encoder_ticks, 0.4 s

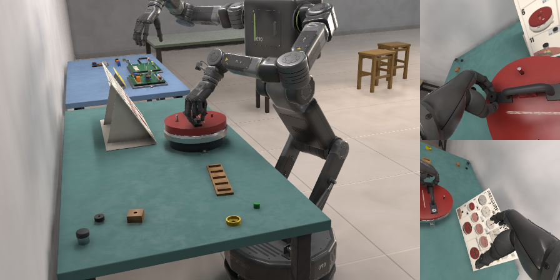R joints 72 83 -46 119 90 -78 16, 394 -346 358, 0 0 -100, 94 34 0, 96, tips 15 -12 123, 21 106 124, 4 106 125, -13 107 122, -28 104 102. L joints 66 26 -84 109 31 -88 83, 458 38 119, 0 0 -100, -100 -3 0, 24, tips 15 -25 124, 23 -63 125, 7 -63 125, -10 -40 66, -22 -39 60. Torso joints 351. Base. Camera 1366 1342 609, -56 -76 -34, -79 61 -5
2870,2989,1528,3400,3077,1156,2234,96,15,-12,123,21,106,124,4,106,125,-13,107,122,-28,104,102,2801,2341,1092,3288,2401,1047,2992,24,15,-25,124,23,-63,125,7,-63,125,-10,-40,66,-22,-39,60,351,0,0,2048

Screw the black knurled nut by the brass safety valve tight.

2870,2990,1529,3400,3077,1156,2234,96,15,-12,123,21,106,124,4,106,125,-13,107,122,-28,104,102,2839,2426,1064,3294,2509,1297,2696,5,16,-40,120,23,-55,123,6,-55,122,-10,-40,64,-21,-39,59,351,0,0,2048
